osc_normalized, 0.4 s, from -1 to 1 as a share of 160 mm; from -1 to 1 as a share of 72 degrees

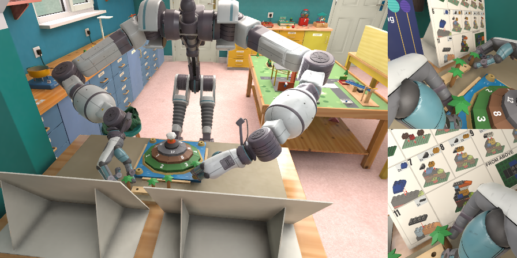R 823 -128 44, 42 64 -64, 80 -59 -6, 9, tips 22 37 153, 24 78 155, 9 54 93. L 754 115 63, -45 -58 -68, -80 60 2, 0, tips 22 -45 153, 25 -73 155, 9 -55 79. Base. Camera 1430 183 648, -85 -10 -52, -12 99 0

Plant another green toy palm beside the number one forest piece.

[0.020, 0.038, -0.009, 0.000, 0.000, 0.000, 1.00, -0.001, 0.044, 0.000, 0.006, -0.061, 0.001, 0.000, 0.000, 0.000, -0.004, 0.001, -0.015, 0.000, 0.000, 0.000, 0.99, 0.000, 0.000, 0.000, 0.000, 0.000, 0.000, 0.000, 0.000, 0.000, 0.000, 0.000, 0.000]
